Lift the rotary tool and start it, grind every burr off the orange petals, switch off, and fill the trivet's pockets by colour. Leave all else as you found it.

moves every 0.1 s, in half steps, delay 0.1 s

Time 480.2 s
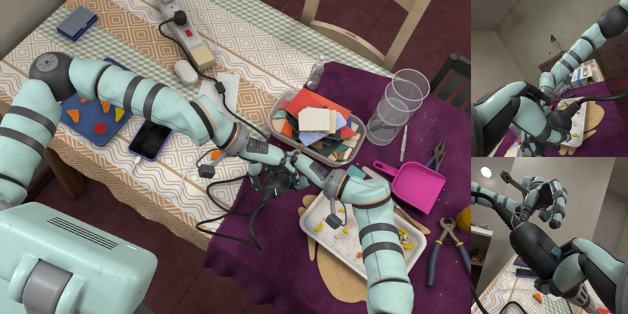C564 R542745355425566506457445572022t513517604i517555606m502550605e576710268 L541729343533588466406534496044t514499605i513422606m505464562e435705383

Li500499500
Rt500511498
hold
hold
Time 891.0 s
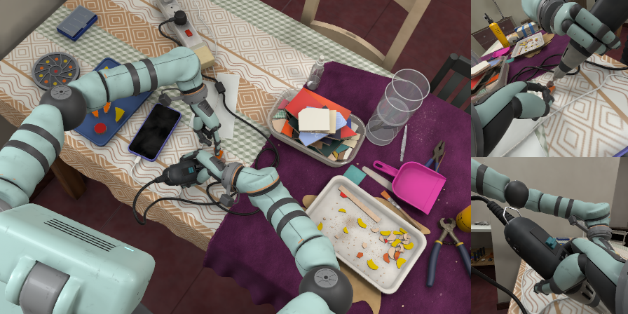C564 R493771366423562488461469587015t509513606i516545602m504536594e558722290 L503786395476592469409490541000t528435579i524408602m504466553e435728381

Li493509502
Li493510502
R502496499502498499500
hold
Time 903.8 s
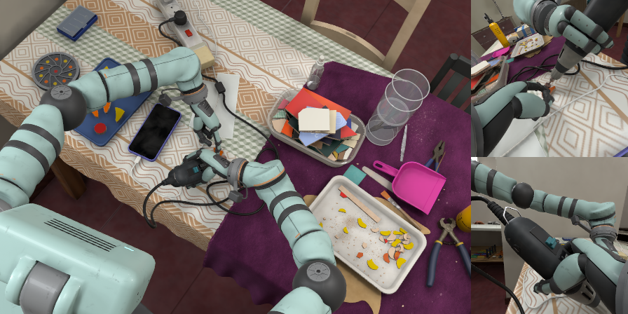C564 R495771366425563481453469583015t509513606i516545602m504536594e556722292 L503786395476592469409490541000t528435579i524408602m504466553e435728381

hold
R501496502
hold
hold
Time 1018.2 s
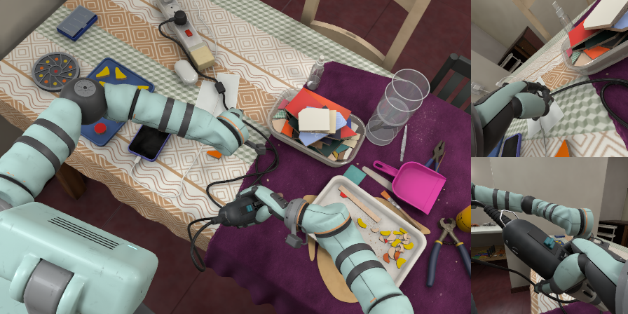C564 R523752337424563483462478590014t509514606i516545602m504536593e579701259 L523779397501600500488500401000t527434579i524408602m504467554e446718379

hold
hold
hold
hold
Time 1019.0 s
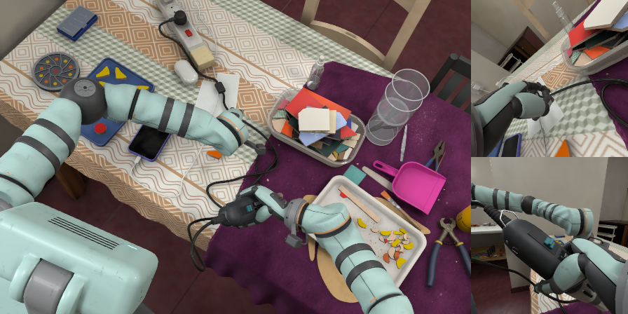C564 R523752337424563483462478590014t509514606i516545602m504536593e579701259 L523779397501600500488500401000t527434579i524408602m504467554e446718379

hold
hold
hold
hold
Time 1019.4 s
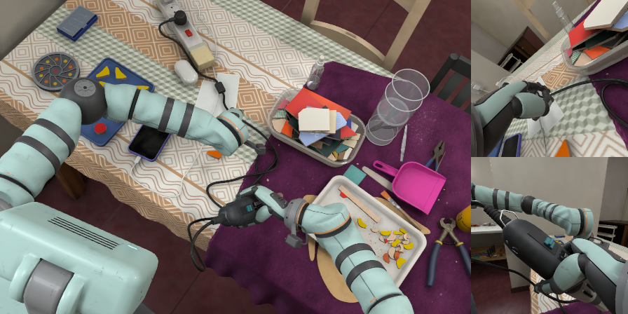C564 R523752337424563483462478590014t509514606i516545602m504536593e579701259 L523779397501600500488500401000t527434579i524408602m504467554e446718379

hold
hold
hold
hold
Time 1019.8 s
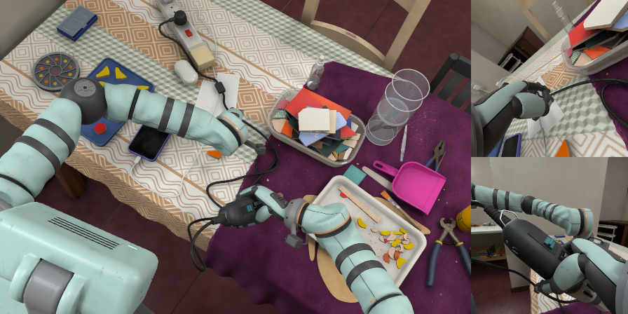C564 R523752337424563483462478590014t509514606i516545602m504536593e579701259 L523779397501600500488500401000t527434579i524408602m504467554e446718379

Lt500502502i499500500
Lt499514514i496500501m500499501
Lt495537525i492501502m501499504
Lt490558524i492503502m501499505
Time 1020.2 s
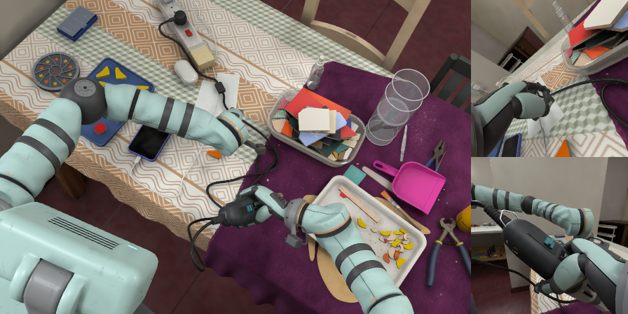C564 R523752337424563483462478590014t509514606i516545602m504536593e579701259 L523779397501600500488500401000t527441587i522407602m504466555e446718379

Lt488561511i493503501m501498506
Lt490544500
Lt494524496m500498503
Li499500500
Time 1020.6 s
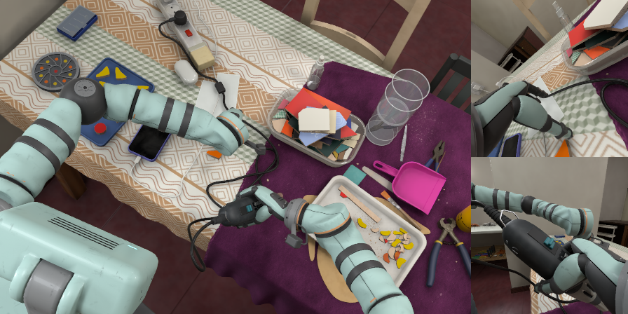C564 R523752337424563483462478590014t509514606i516545602m504536593e579701259 L523779397501600500488500401054t515504605i513411604m505464561e446718379

hold
L492496494500498500500t499492501i499505501
L486496486t500486501i500511501
L475496477500496500500t500485501i500511501
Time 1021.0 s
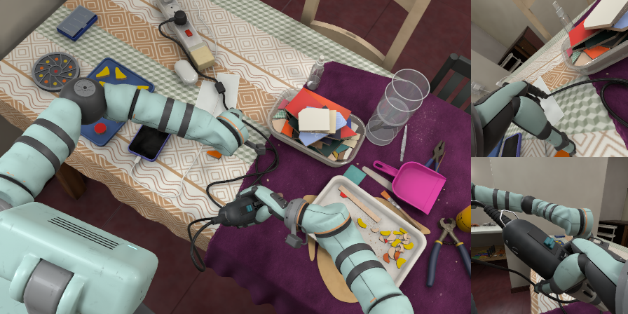C564 R523752337424563483462478590014t509514606i516545602m504536593e579701259 L522779396501600500489500401054t513506604i513415605m505463562e445718380

L462496464500494500500t500489500i500512500e485490507
L459496461500494500500t500489500i500512500
L467496468500496500500t500487500i500512500
L478496480t500489500i500512500
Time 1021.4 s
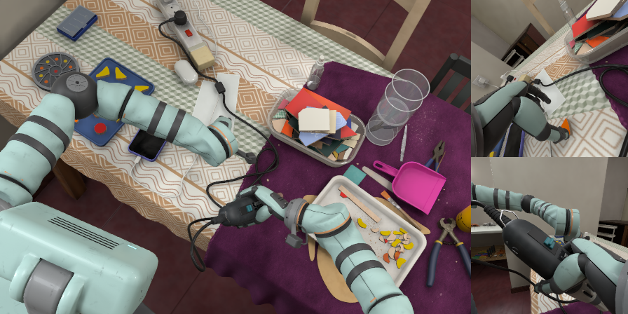C564 R522752337424563483462478590014t509514606i516545602m504536593e579701259 L515779389501600500493501400030t513490605i513431605m505463562e441716381

L489496491498498501500t500491500i500510500
Lt500499500i500505500
Lt500497500i500503500
Lt500495499i501507499
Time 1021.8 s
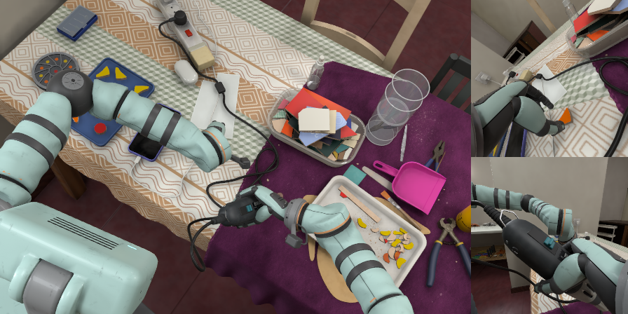C564 R523752337424563483462478590014t509514606i516545602m504536593e579701259 L513779388500600500494500400016t513481605i513441605m505463562e441716382

L499500498t500497500i500502500
L499512498
L499522498
L499526498501500502500
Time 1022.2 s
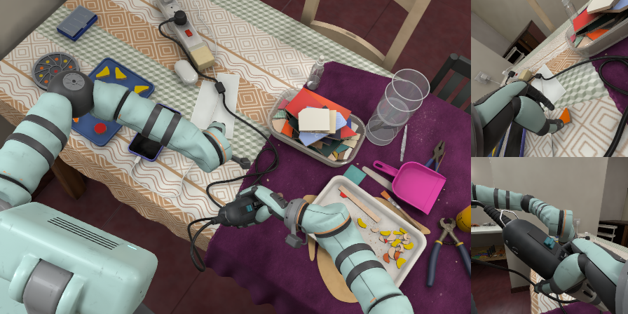C564 R522752337424563483462478590014t509514606i516545602m504536593e579701259 L513781388500600500494500400012t513478605i513444605m505463562e441717381

L499526498
L497518500
L496510498
L497502497
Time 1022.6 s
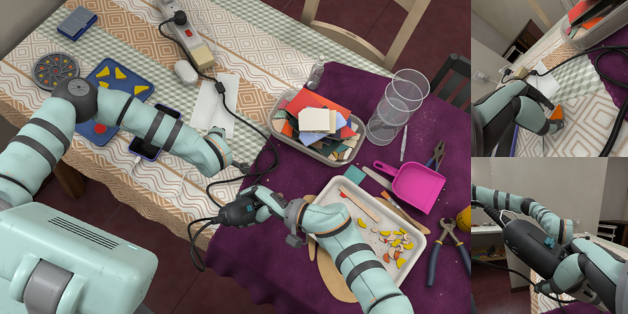C564 R523752337424563483462478590014t509514606i516545602m504536593e579701259 L513787388499600500494500400012t513478605i513443605m505463562e442721381

hold
L499496498
hold
Lt500496500i500504500
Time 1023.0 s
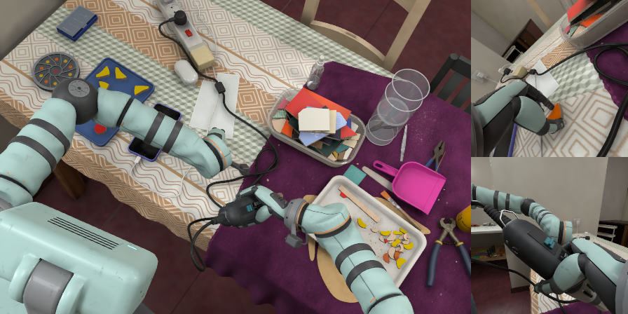C564 R523752337424563483462478590014t509514606i516545602m504536593e579701259 L513787388499600500494500400012t513478605i513443605m505463562e442721380

Lt500495500i500505500
Lt500494500i500506500
Lt500498499i500502499
Lt500495498i501505498m500500499
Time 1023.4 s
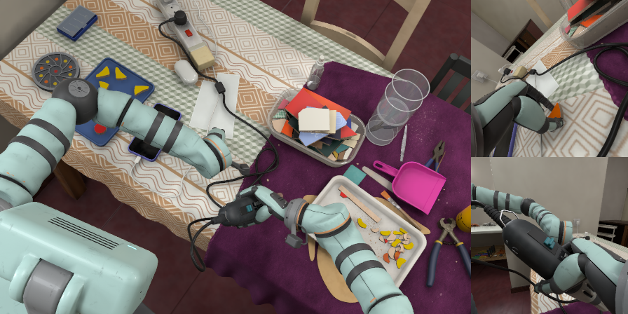C564 R523752337424563483462478590014t509514606i516545602m504536593e579701259 L513787388499600500494500400008t513475605i513446606m505463562e442721380

Lm500500497
Lt500494499i501506499
Lm500500497
hold
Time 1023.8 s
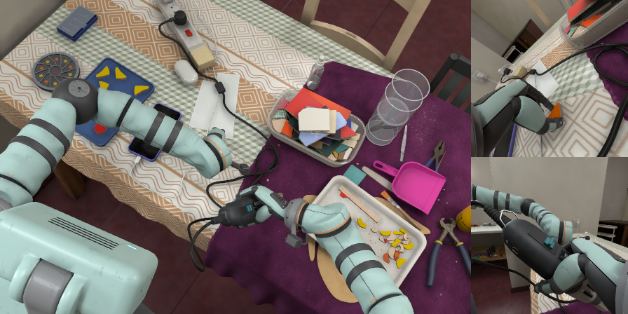C564 R523752337424563483462478590014t509514606i516545602m504536593e579701259 L513787388499600500494500400007t513475605i513447605m505463560e442721380

Lm500500498
Lt500494498
hold
Lm500500499
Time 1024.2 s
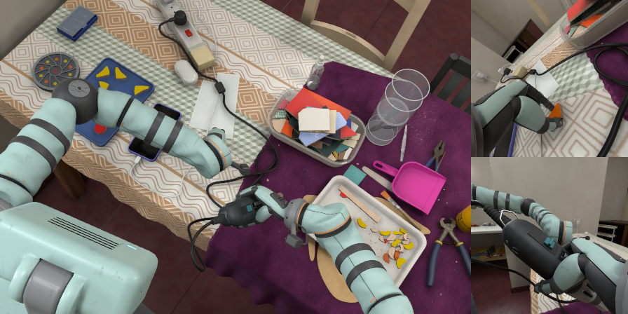C564 R523752337424563483462478590014t509514606i516545602m504536593e579701259 L513787388499600500494500400007t513475605i513447606m505463558e442721380

hold
hold
L499486498
L499474498
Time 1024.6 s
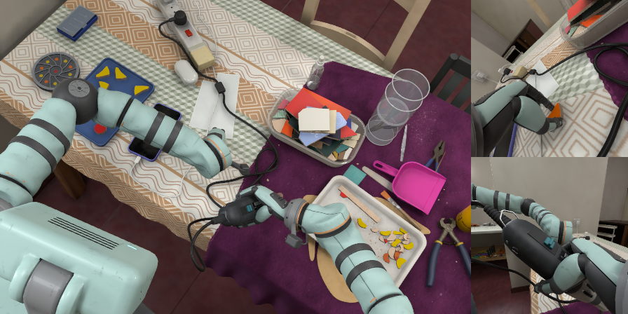C564 R523752337424563483462478590014t509514606i516545602m504536593e579701259 L513787388499600500494500400007t513475604i513447606m505463557e442720381

L497464497
L496460498
L497470500
Lt501494499
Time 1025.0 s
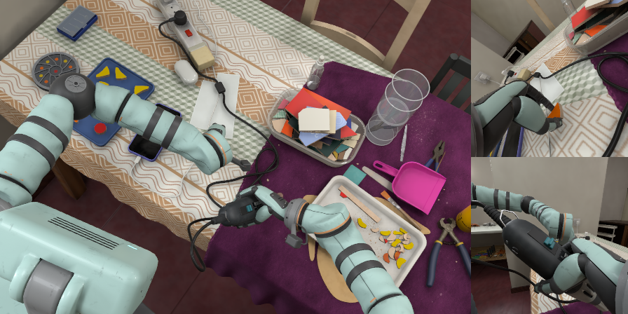C564 R523752337424563483462478590014t509514606i516545602m504536593e579701259 L513780388500600500494500400007t512475604i513447606m505463557e441716381

hold
hold
L481496508500502500500
L460496521500504500500
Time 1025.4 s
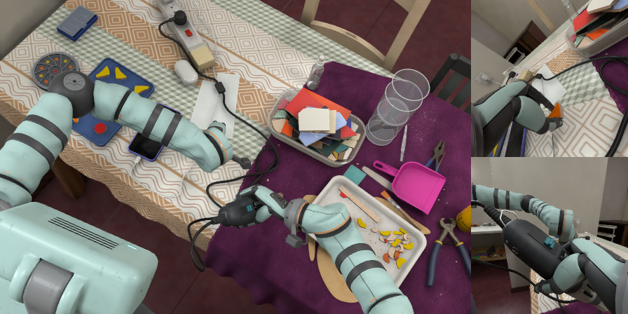C564 R523752337424563483462478590014t509514606i516545602m504536593e579701259 L513780388499600500494500400007t513475605i513447606m505463557e439716382

L433496538500506500500
L411496552500510500500
L400496558500512500500
L399494560500510500500
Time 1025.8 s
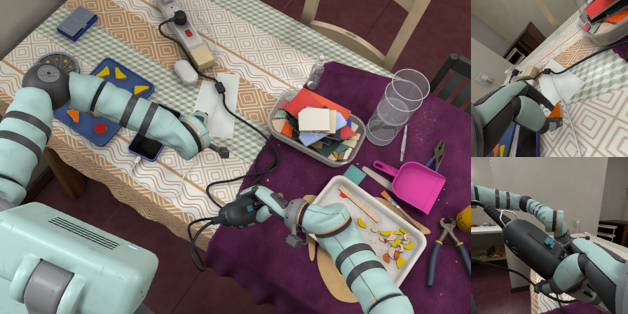C564 R523752337424563483462478590014t509514606i516545602m504536593e579701259 L500779396500600500489500401007t513475605i513447606m505463557e426715385

L400494561500510500500e400480496
L401496560500512500500e404474489
L402496557500512500500e409474483
L400494558500510500500e418474478
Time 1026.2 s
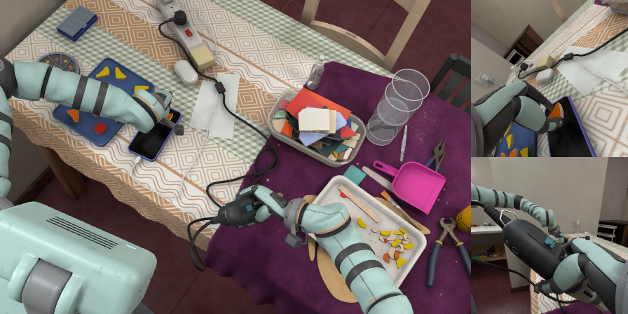C564 R522752337424563483462478590014t509514606i516545602m504536593e579701259 L476779412500600500479500402007t513475605i513447606m505463557e397709383

L402494557500510500500
L408498555500510500500
L430510541500508500500
L455520525
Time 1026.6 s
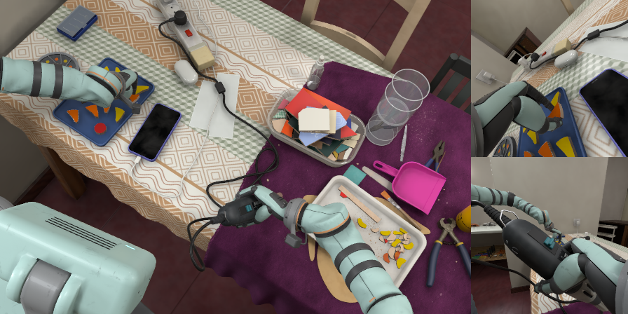C564 R522752337424563483462478590014t509514606i516545602m504536593e579701259 L457779423500600500472500404007t513475605i513447606m505463557e385704379

L481524511
L496524501
L502516496
L500506497
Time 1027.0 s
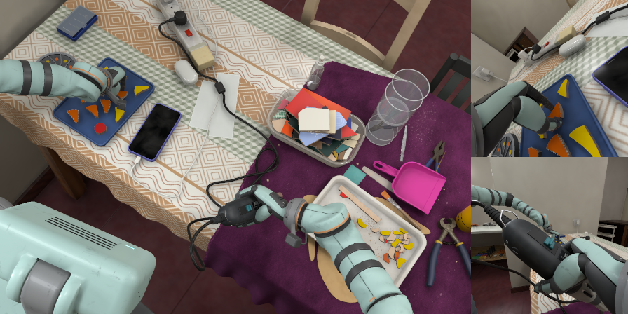C564 R522752337424563483462478590014t509514606i516545602m504536593e579701259 L451785427500600500470500404007t513475605i513447606m505463557e383706378

L500500497
hold
L500496497500502500500
hold
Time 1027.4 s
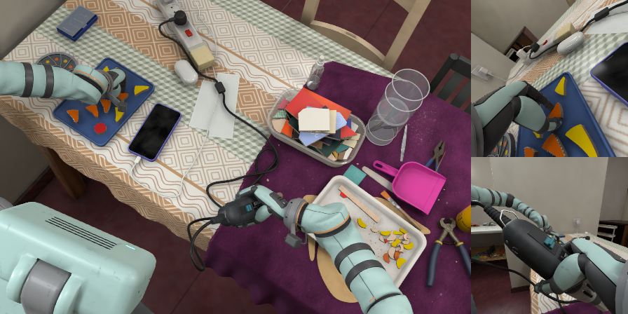C564 R522752337424563483462478590014t509514606i516545602m504536593e579701259 L451786427500600500471500404007t513475605i513447606m505463557e383707378

hold
Lt502494499
hold
hold
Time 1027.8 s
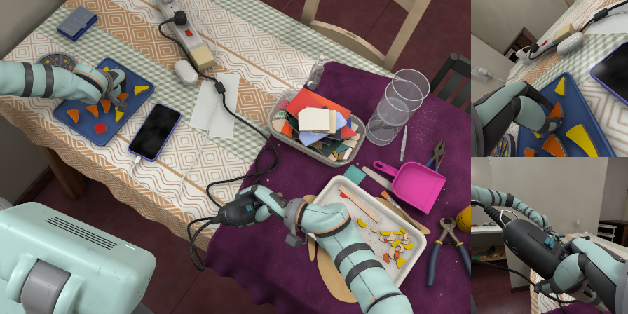C564 R522752337424563483462478590014t509514606i516545602m504536593e579701259 L451786427500600500470500405007t513475605i513447606m505463557e383707378

L502496496
hold
hold
hold
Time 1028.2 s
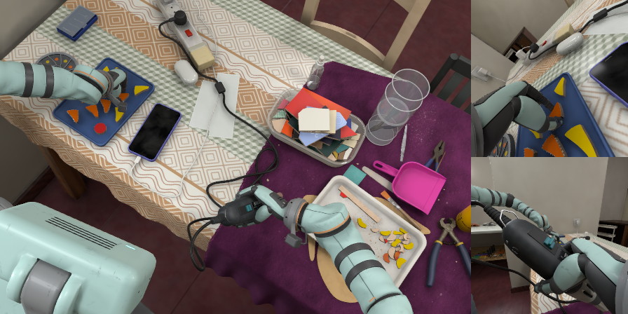C564 R522752337424563483462478590014t509514606i516545602m504536593e579701259 L452786427500600500470500405007t514475605i513447606m505463557e383707378

Lt500497499i500503499
Lt499500500i500501500
Lt500501500i500499500
Lt500502500i500498500
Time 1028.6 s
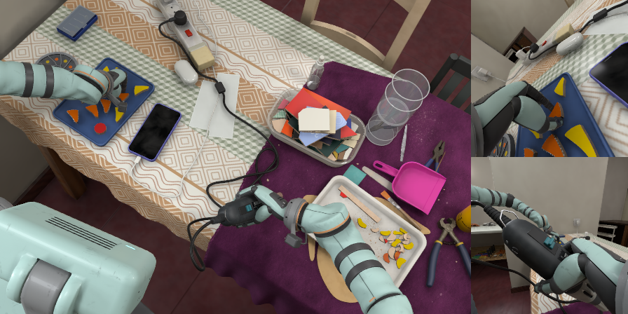C564 R522752337424563483462478590014t509514606i516545602m504536593e579701259 L452786427500600500470500405008t514475605i513447606m505463557e383707378

Lt500502500i500498500
Lt500503500i500497500
Lt500503500i500496500m500500501
Li500497500m500500502
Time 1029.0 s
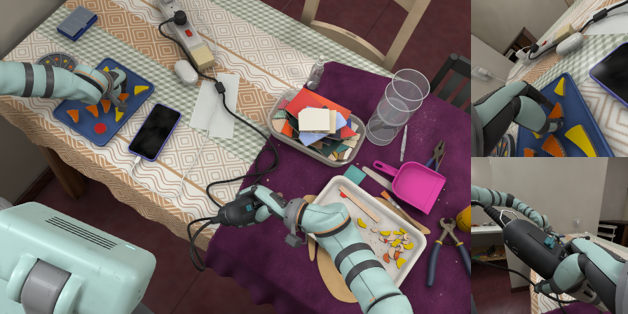C564 R522752337424563483462478590014t509514606i516545602m504536593e579701259 L452786427500600500470500405012t514478605i513444606m505463557e383707378

hold
hold
Lm500500501
Lm500500501
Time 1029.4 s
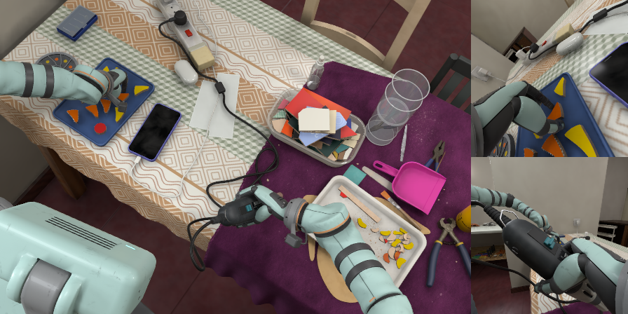C564 R522752337424563483462478590014t509514606i516545602m504536593e579701259 L452786427500600500470500405015t514480605i513441606m505463558e383707378

Lm500500501
Lm500500501
Lt499500500i500501500m500500502
hold
